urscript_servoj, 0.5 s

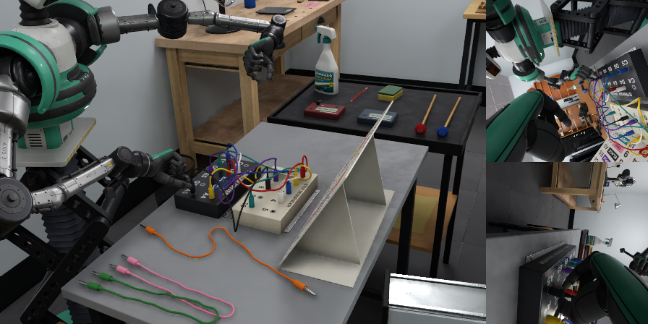R joints 13 59 -60 134 -3 -30 -20, 350 -57 876, 79 4 -61, -5 100 -1, 5, tips 13 33 123, 15 62 126, 7 45 63, -10 42 56, -22 42 51. L joints 95 30 -120 30 0 110 -5, 563 202 1075, 26 -86 -43, 95 30 -1, 8, tips 15 -30 124, 15 -63 125, 6 -43 74, -10 -40 66, -22 -39 59. Torso joints 314. Base. Camera 580 -1249 1550, -6 89 -46, 100 3 -7
servoj([0.2276, 1.0371, -1.0478, 2.3453, -0.0608, -0.5294, -0.3552]) # right
rq_move(240) # right
set_thumb([0.013, 0.033, 0.123]) # right
set_index([0.015, 0.062, 0.126]) # right
set_middle([0.007, 0.045, 0.063]) # right
set_ring([-0.010, 0.042, 0.056]) # right
set_little([-0.022, 0.042, 0.051]) # right
servoj([1.6651, 0.5290, -2.1021, 0.5208, 0.0047, 1.9172, -0.0950]) # left
rq_move(233) # left
set_thumb([0.015, -0.030, 0.124]) # left
set_index([0.015, -0.063, 0.125]) # left
set_middle([0.006, -0.043, 0.074]) # left
set_ring([-0.010, -0.040, 0.066]) # left
set_little([-0.022, -0.039, 0.059]) # left
set_torso([0.314])
set_base([0.000, 0.000, 0.0000])

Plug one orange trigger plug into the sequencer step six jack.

servoj([0.6391, 1.1248, -1.0865, 2.4357, 0.8256, -0.8037, -0.5217]) # right
rq_move(233) # right
set_thumb([0.014, 0.030, 0.124]) # right
set_index([0.015, 0.064, 0.125]) # right
set_middle([0.007, 0.044, 0.071]) # right
set_ring([-0.010, 0.041, 0.063]) # right
set_little([-0.021, 0.040, 0.056]) # right
servoj([1.6657, 0.5309, -2.1025, 0.5247, 0.0042, 1.9151, -0.0954]) # left
rq_move(232) # left
set_thumb([0.015, -0.029, 0.125]) # left
set_index([0.015, -0.063, 0.126]) # left
set_ring([-0.010, -0.040, 0.065]) # left
set_little([-0.021, -0.040, 0.059]) # left
set_base([0.000, 0.000, -0.0002])
